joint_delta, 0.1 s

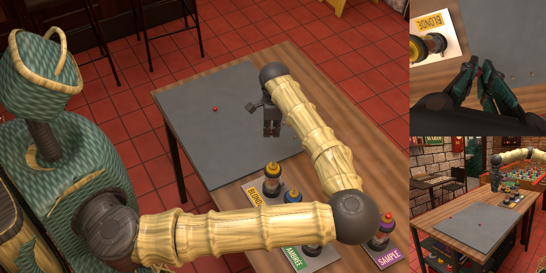R joints 103 44 82 114 -81 -87 113, 667 -123 1004, 1 1 -100, 69 72 1, 11. Torso joints 619. Base. Camera -53 -791 2124, 37 54 -76, 77 -63 -7

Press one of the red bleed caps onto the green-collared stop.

R521555510530520473447489 B500500500
